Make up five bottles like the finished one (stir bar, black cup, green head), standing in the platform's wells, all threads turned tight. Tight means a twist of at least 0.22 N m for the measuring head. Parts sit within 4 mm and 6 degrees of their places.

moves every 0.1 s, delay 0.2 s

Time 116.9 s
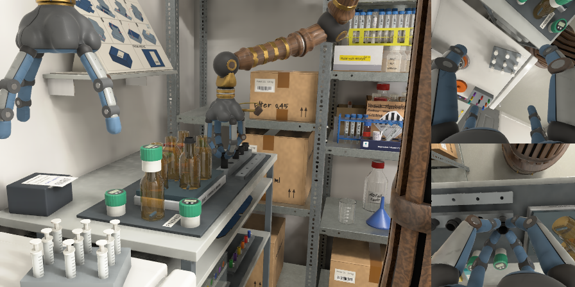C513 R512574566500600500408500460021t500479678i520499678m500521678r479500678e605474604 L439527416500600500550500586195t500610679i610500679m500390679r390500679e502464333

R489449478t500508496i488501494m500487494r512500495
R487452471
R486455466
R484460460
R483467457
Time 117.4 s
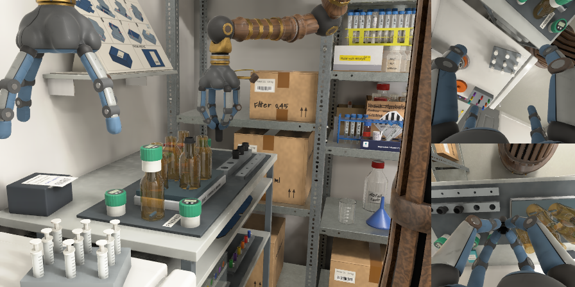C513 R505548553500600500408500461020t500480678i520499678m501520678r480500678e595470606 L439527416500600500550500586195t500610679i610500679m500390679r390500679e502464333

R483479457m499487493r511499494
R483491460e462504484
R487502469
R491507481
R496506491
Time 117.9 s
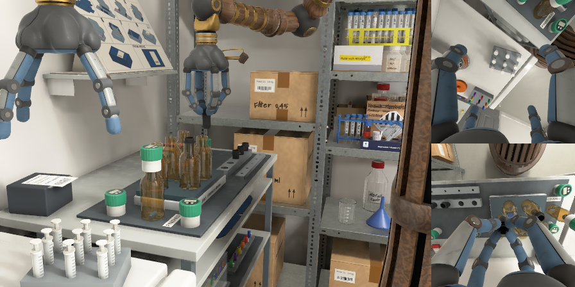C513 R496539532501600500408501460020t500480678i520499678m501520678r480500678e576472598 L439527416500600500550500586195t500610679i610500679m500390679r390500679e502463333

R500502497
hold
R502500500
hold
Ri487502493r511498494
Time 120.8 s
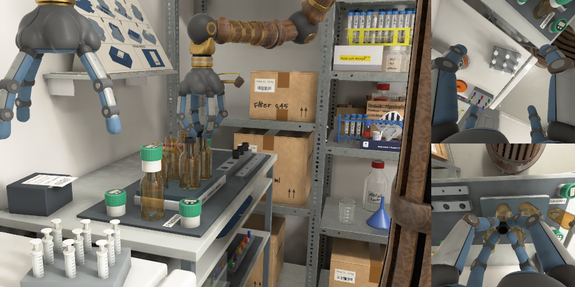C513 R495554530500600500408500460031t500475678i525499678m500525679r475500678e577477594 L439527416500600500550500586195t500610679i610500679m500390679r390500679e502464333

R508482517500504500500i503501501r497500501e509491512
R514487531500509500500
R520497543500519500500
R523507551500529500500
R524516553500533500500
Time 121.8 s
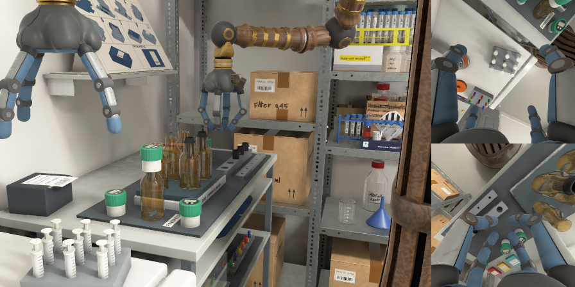C513 R511557568500600500405500531039t500471679i530500679m500530679r471500679e609481598 L440527416500600500550500586195t500610679i610500679m500390679r390500679e502464333

R522525549501521500500
R520524545501518500500
R516519534501514500500
R511512522501509500500
R505505511501504500500
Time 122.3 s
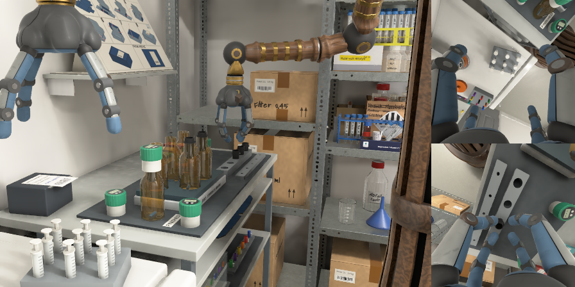C513 R521571594500600500426500568039t500471679i530500679m500530679r471500679e624485592 L439527416500600500550500586195t500610679i610500679m500390679r390500679e502464333

R502501503
hold
hold
R501499500
hold
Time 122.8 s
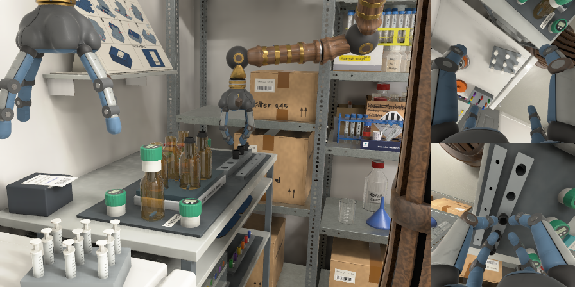C513 R523573598500600500430500572039t500471679i530500679m500530679r471500679e626486591 L439527416500600500550500586195t500610679i610500679m500390679r390500679e502464333

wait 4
R500500499
hold
hold
hold
R501509500
R501520500t500503500i497500500m500498500r503500500e495503498
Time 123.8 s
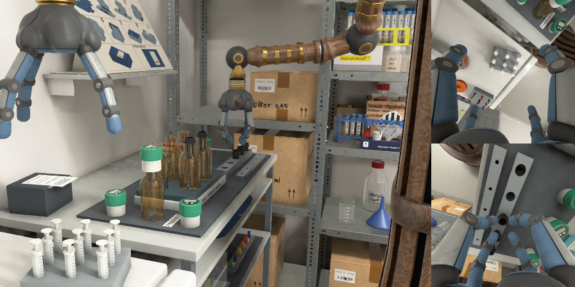C513 R523573598500600500430500572039t500471679i530500679m500530679r471500679e626486591 L439527416500600500550500586195t500610679i610500679m500390679r390500679e502464333

R501523500t500509500i491500500m500492500r508500500
R502519500t500513500i487500500m500489500r512500500
R502511499t500511500i488500500m500488500r512500500
Ri493500500m500495500r506500500
R501501500t500503498i496500497m500497498r504500497
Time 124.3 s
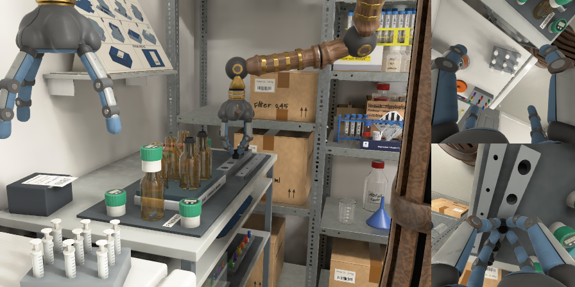C513 R523583598500600500430500572021t500481680i520500680m500522680r479500680e624488589 L439527416500600500550500586195t500610679i610500679m500390679r390500679e502464333

Rt500507495i491500493m500492494r509500493
Ri491500494r509500494
Rm500492496
R501498500t500506497r508500496
R501489500
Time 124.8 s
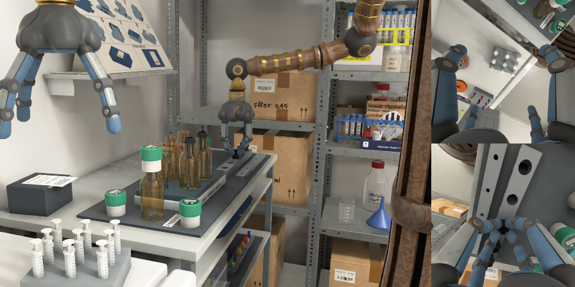C513 R523583598500600500430500572020t500482679i519500679m500521679r480500679e624488589 L439527416500600500550500586195t500610679i610500679m500390679r390500679e502464333

R500477499
R497468495
R491463488500499500500e494493509
R484460479500498500500i491499496m500491496r509500496e486493509
R479458472500497500500t500507496i490499495m500490495r511500495e478495508
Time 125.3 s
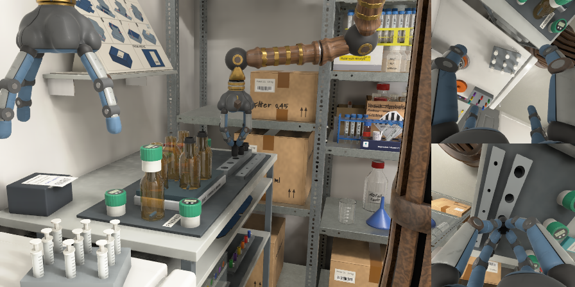C513 R521570595500600501430500571020t500482679i519501679m500521679r480500679e624486591 L440527416500600500550500586195t500610679i610500679m500390679r390500679e502464333

R475459466t500508496i489499494m500488494r512500494e472498506
R473462463499497500500t500509495i487499493m500487493r513500493e466499504
R471466460499497500500e462500501
R470471458500497500500t500510494i485499492m500485492r515500492e458500499
R470476456500497500500e455500496
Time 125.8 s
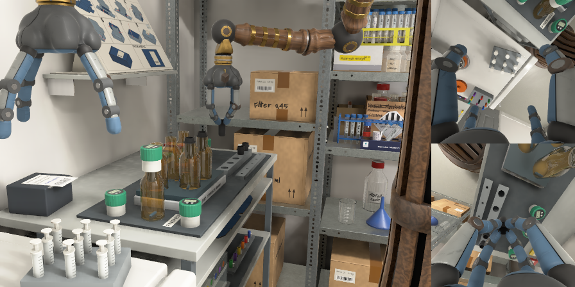C513 R507549577500600500426500568019t500482679i519500679m500521679r480500679e610484594 L439527416500600500550500586195t500610679i610500679m500390679r390500679e502464333

R469479455500497500500e453500493
R469482454500498500500e452499490
R469485453500497500500e452498488
R469490452499496501500e453497486
R469495452499495501500e454496484
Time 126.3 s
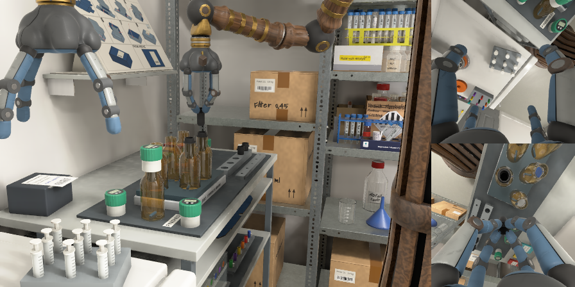C513 R491539555501600501423500564019t500482678i519500679m500521678r480500679e590484591 L439527416500600500550500586195t500610679i610500679m500390679r390500679e502464333

R472501453500494501500e457496482
R475506456500494501500e462496481
R482507467500495501500e473497484
R489506479499496501500e483498490
R496504491
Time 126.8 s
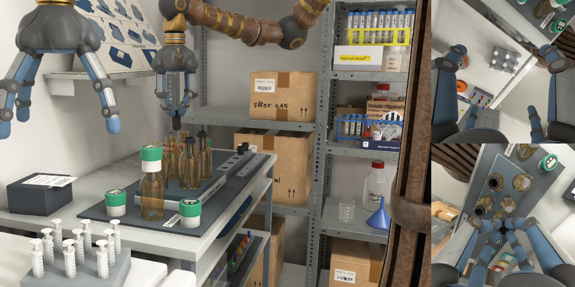C513 R474539528501600501417500556019t500482678i519500679m500521678r480500679e563482580 L439527416500600500550500586195t500610679i610500679m500390679r390500679e502463333

R500501498
hold
R501500501500500501500
R501500500
hold
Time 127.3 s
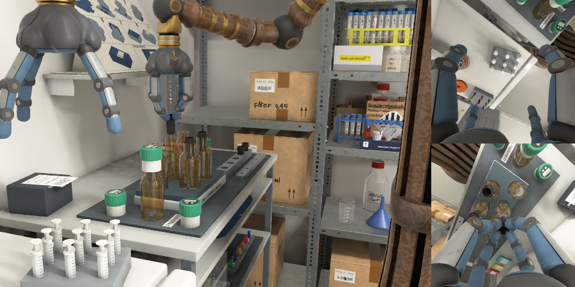C513 R473541525500600500416500554019t500482678i519500679m500521678r480500679e561482579 L439527416500600500550500586195t500610679i610500679m500390679r390500679e502464333

hold
hold
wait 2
R502499501
R502499501
R502499501
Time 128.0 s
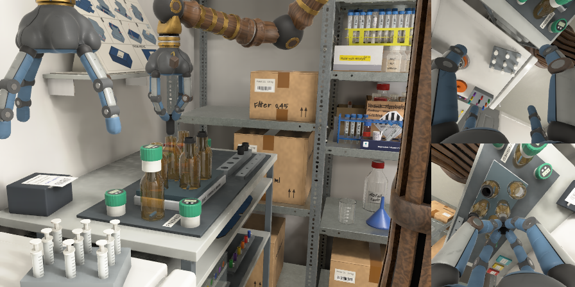C513 R473541525500600500416500554019t500482678i519500679m500521678r480500679e561482579 L439527416500600500550500586195t500610679i610500679m500390679r390500679e502464333

hold
hold
R502507501
R502515501
R502520501
R502521501t500507497i489500495m500488494r512500494
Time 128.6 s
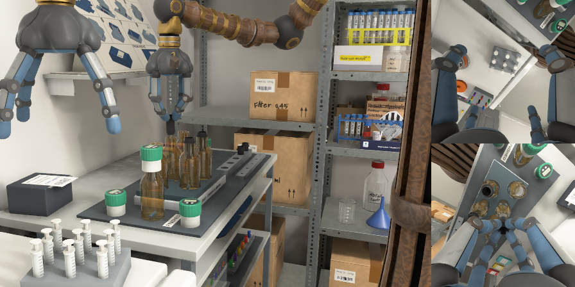C513 R473543525500600500416500554019t500482678i519500679m500521678r480500679e562483578 L439527416500600500550500586195t500610679i610500679m500390679r390500679e502464333

R502519500t500502499i496500498m500496498r504500498
R502514501t500499500i501500500m500501500r499500500e500501498
R502509501i501500500r499500500
R502505501t500499500i502500500m500502500r498500500
Rt500498500i502500500m500502500r498500500
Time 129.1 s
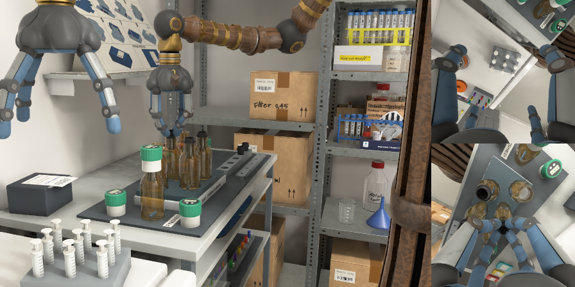C513 R473553526500600500416500554022t500481679i520500679m500522679r479500679e564485577 L439527416500600500550500586195t500610679i610500679m500390679r390500679e502464333

Rt500493500i506500500m500506500r494500500
Rt500492500i507500500m500507500r494500500
Rt500495500m500504500r497500500
R501498500t500498500r498500500
R502489501t500497500i503500500m500501500r497500500
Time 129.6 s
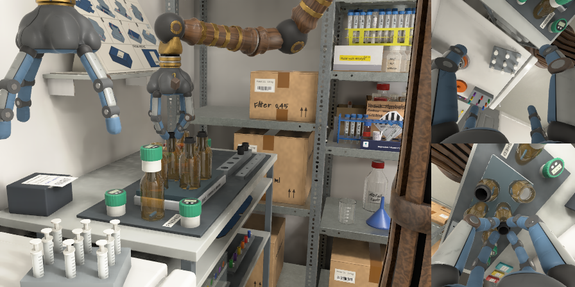C513 R473554526500600500416500554033t500475679i525500679m500527679r474500679e564485576 L439527416500600500550500586195t500610679i610500679m500390679r390500679e502464333

R504481504
R510479515t500498500
R517482526500501500500e516496517
R524488538500502500500e526497521
R529495546500502500500e535499520
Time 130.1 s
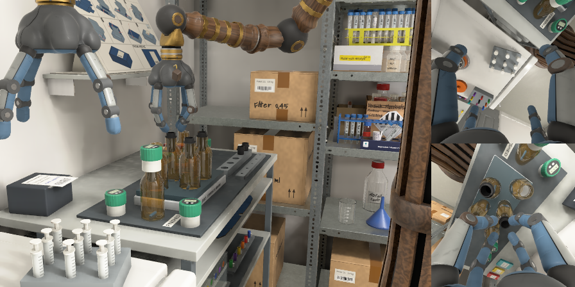C513 R474548528500600500416500554039t500470679i530500679m500529679r471500679e566485579 L439527416500600500550500586195t500610679i610500679m500390679r390500679e502464333

R531502549500503499500e539501518
R531507548500503499500e539501515
R531509548500503499500e539500514
R531509548500503499500e538497513
R531509549500504499500e537496512
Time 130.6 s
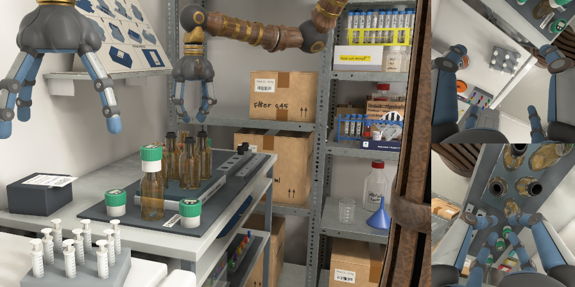C513 R489546552499600500419499558039t500470679i530500679m500529679r470500679e586485589 L440527416500600500550500586195t500610679i610500679m500390679r390500679e502464333

R531509549500504500500e536495510
R531509549500503500500e534495509
R531509549501503499500e532493508
R531510549501503499500e530493506
R530512548500503500500e528493505
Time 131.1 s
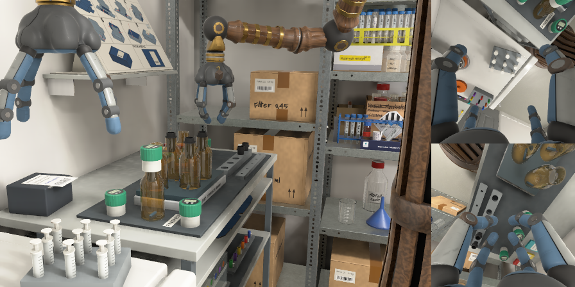C513 R507552581499600500423500563039t500470679i530500679m500529679r470500679e612482596 L439527416500600500550500586195t500610679i610500679m500390679r390500679e502464333

R530515547500503500500e525493504
R529517547e522494503
R528519547500502500500e518495502
R527522545e514495502
R525523543501501500500e510496502
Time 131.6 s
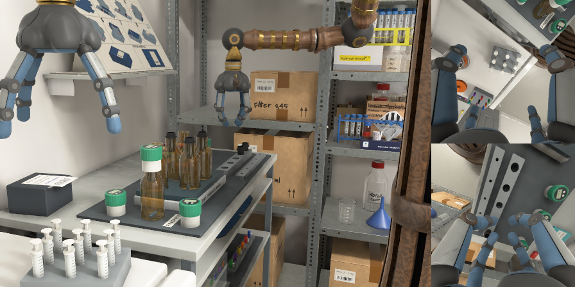C513 R521559605500600500426500567039t500470679i530500679m500529679r470500679e625480598 L439527416500600500550500586195t500610679i610500679m500390679r390500679e502464333

R523524538e506498501
R518519528e503499500
R512512518e500499500
R505506508
R502502502
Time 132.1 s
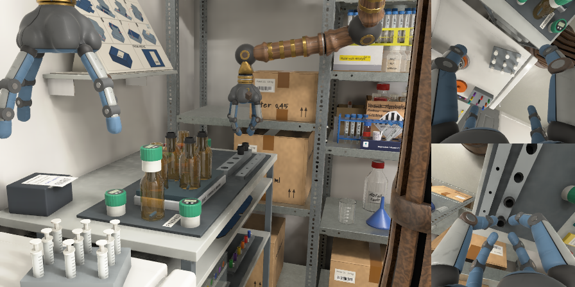C513 R534572628500600500427500568039t500470679i530500679m500529679r470500679e631478598 L439527416500600500550500586195t500610679i610500679m500390679r390500679e502463333

hold
hold
hold
hold
hold
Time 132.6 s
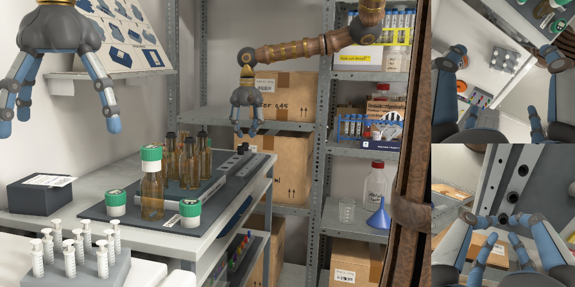C513 R534573629500600500427500568039t500470679i530500679m500529679r470500679e631478598 L439527416500600500550500586195t500610679i610500679m500390679r390500679e502463333

hold
R500499499
R500499498
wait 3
R501510500
R501520500t500503500i497500500m500498500r503500500
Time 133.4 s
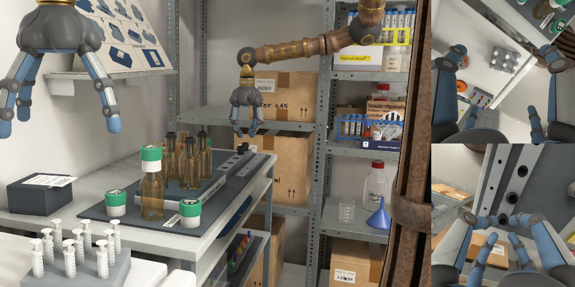C513 R534573629500600500427500568039t500470679i530500679m500529679r470500679e631478598 L439527416500600500550500586195t500610679i610500679m500390679r390500679e502463333

R501523499t500508500i491500500m500492500r508500500
R501520500t500512500i488500500m500488500r512500500
R501512499t500512500i488500500m500488500r513500500
Rt500503499i495500498m500496498r505500498
Rt500504496i493500495m500493495r508500495
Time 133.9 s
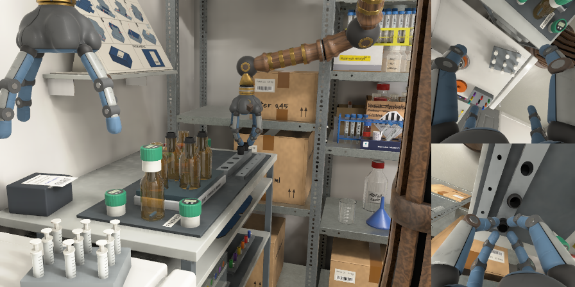C513 R534583629500600500427500568026t500478679i523500679m500523679r476500679e628481596 L439527416500600500550500586195t500610679i610500679m500390679r390500679e502463333

hold
Rm500494496r507500496
Rt500504498
R501498500
R501488500t500506497i492499496m500493497r508500496
